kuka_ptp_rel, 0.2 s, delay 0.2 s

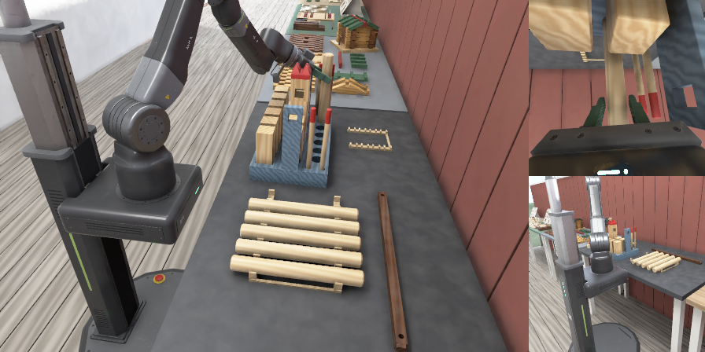R joints -59 44 94 -101 39 131, 503 491 1034, 84 20 -50, -23 97 0, 42. Torso joints 477. Base. Camera 479 -756 1454, -12 82 -56, 99 15 1

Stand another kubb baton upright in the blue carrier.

PTP_REL {A1 -0.24, A2 -1.04, A3 -0.28, A4 1.82, A5 -0.08, A6 -2.11}
